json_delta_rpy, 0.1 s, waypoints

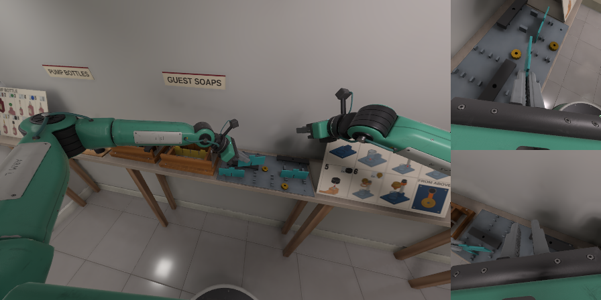R 636 -245 1043, 75 35 -57, 42 -91 0, 18. L 585 -43 926, 16 -75 -64, -98 -20 0, 3. Base. Camera 140 5 1349, 76 6 -65, 8 -100 0

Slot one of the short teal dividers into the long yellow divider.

{"right": {"position": {"x": 0.6, "y": 0.6, "z": -0.8}, "rotation": {"roll": -0.1, "pitch": 0.5, "yaw": -0.1}}, "left": {"position": {"x": 23.6, "y": 82.1, "z": 20.0}, "rotation": {"roll": -0.1, "pitch": -0.1, "yaw": 18.0}, "grip": 0.00}, "base": {"forward": 0.1, "left": 0.8, "turn_left": 0.0}}
